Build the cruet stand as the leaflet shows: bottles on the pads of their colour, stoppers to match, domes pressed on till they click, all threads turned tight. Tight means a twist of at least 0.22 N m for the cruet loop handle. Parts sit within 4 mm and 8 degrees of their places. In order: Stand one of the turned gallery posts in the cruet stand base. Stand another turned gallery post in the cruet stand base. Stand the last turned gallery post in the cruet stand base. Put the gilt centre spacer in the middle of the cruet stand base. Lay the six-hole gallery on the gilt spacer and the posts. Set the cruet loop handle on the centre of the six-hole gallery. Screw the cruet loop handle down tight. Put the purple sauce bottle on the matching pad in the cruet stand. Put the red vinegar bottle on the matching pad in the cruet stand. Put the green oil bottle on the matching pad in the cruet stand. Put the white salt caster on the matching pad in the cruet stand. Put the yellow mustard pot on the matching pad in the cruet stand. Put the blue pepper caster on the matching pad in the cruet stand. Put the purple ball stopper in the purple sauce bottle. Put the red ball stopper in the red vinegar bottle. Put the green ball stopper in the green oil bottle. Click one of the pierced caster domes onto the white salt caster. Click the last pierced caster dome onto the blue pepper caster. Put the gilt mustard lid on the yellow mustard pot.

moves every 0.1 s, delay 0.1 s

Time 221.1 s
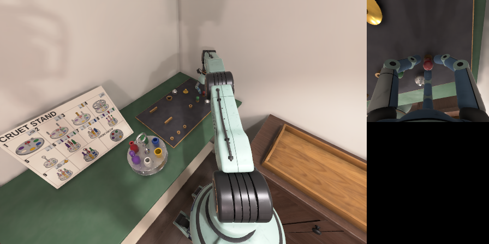C552 R536664449500600500600500499031t500476647i519511647m479512647e535586364

Rt500506500i495497500m505497500
Rt500506500i495497500m505497500
Rt500506500i494497500m505497500
Rt500503498i495497497m505497497
Rt500507496i489493493m512493493
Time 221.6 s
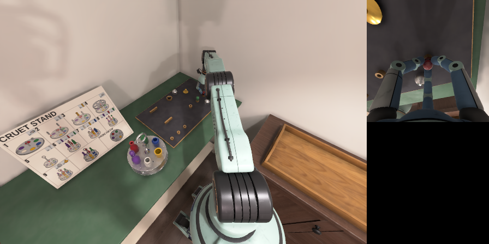C552 R536663450500600500600500499018t500484648i514508648m484509648e535586364

Rt500512493i483490489m517490489
Rt500513493i483491489
R500498500i483491490
R500490500
R499480499m517490490
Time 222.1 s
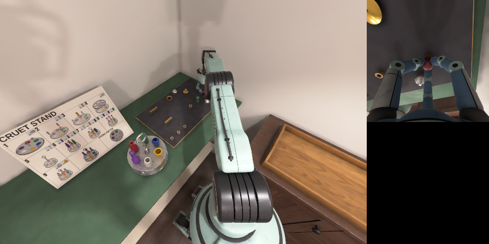C552 R536663450500600500600500499015t500484646i513507646m486508647e535586364

R492475491
R483475480
R473478468
R465483459
R461488455
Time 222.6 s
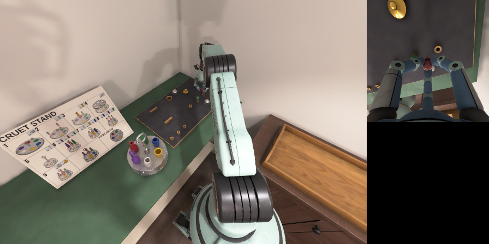C552 R529652441500600501600500499015t500484646i513507646m486508647e529564358

R461491454
R461492452
R462492454
R460492453
R460492453
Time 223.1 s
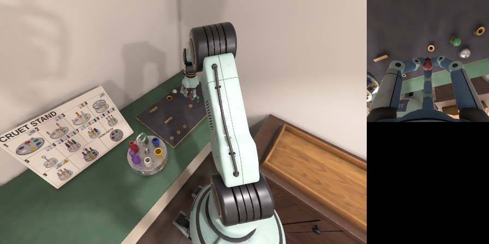C552 R508646416500600501600500499015t500484646i513507646m486508647e518539341

R461492454
R461493455
R461493455
R460492454500499500500
R461491454
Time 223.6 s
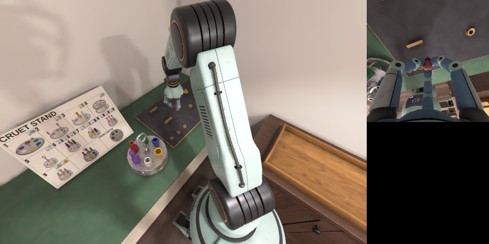C552 R486642390500600501600500499015t500484646i513507646m486508647e509527324

R461491454499500501500
R462492455
R464493458
R470494465
R478496475
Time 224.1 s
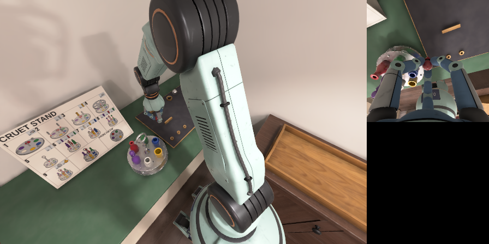C552 R465637364500600501600500499015t500484646i513507646m486508647e504520309

R488498487
hold
hold
hold
hold
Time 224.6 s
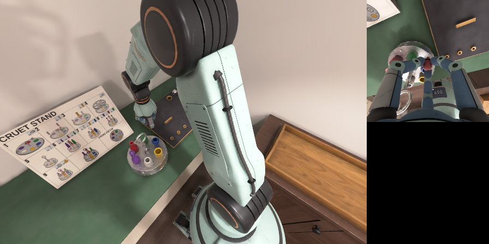C552 R459636357500600500600500499015t500484646i513507646m486508647e503519306

hold
B500501501
hold
hold
hold
hold
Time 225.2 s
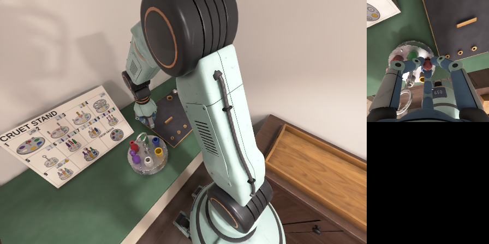C552 R460636358500600500600500499015t500484646i513507646m486508647e503519306

R495488495
R489477487
R478472475
R468474464
R464485458
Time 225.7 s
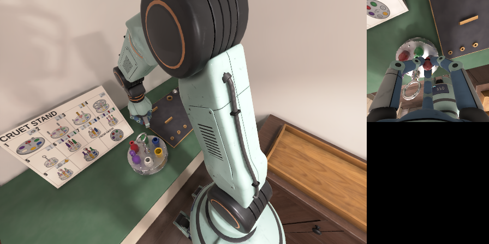C552 R454628351500600500600501499015t500484646i513507646m486508647e505516301

R465497459
R476510473
R489518489
R498515497
R500508499
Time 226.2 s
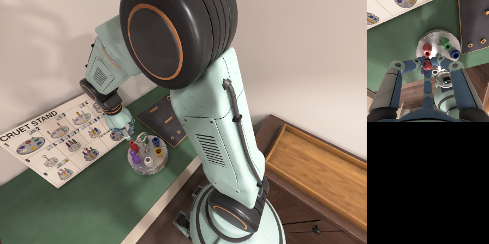C552 R440628335500600500600500499015t500484646i513507646m486508647e500516297

hold
hold
hold
R501509499500500501500
R501517498
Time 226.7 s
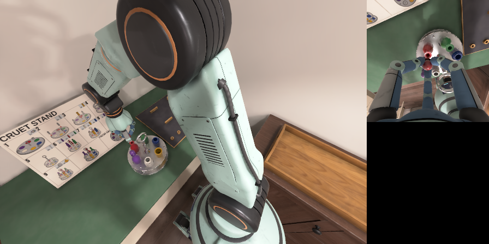C552 R440631335499600500600501499015t500484646i513507646m486508647e500517297

R501517499500500501500
R501514500
R501512500
R500511500
R500507500
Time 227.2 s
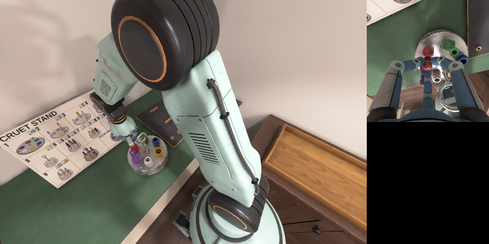C552 R441639334498600500600502499015t500484646i513507646m486508647e497519299

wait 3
Rt500506498i492496496m509495496
Rt500499500i499500500m501500500
R500502500t500498500i502501500m498501500
Rt500496500i503502500m497502500
Rt500490500i510506500m491505500
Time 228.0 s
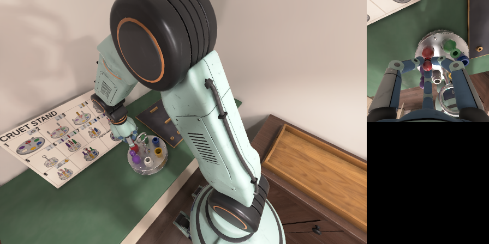C552 R441640334498600500600502499019t500482646i514508647m484509647e496519300

Rt500489500i511507500m490505500
Ri508505500m493504500
hold
hold
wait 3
R500494500
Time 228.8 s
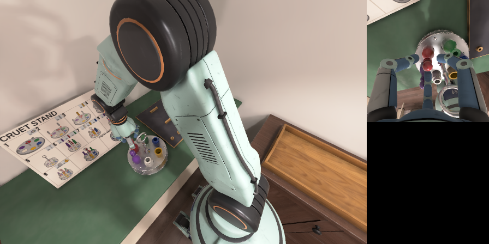C552 R441640334498600500600502499042t500471646i525515647m475515647e496519300

R500484500
R501475500
R502469502499499500500
R507465512499496500500
R515466528500493500500
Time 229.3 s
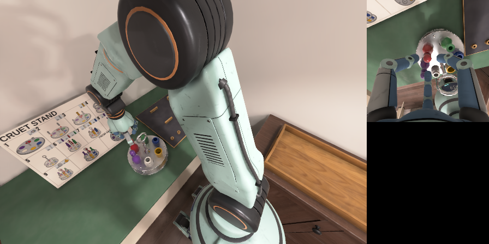C552 R441630335498600500600502500042t500471646i525515647m475515647e501516297

R523478541500492499500
R528498549500492499500
R529511552500492499500
R530516553501492499500
R532517553501492500500
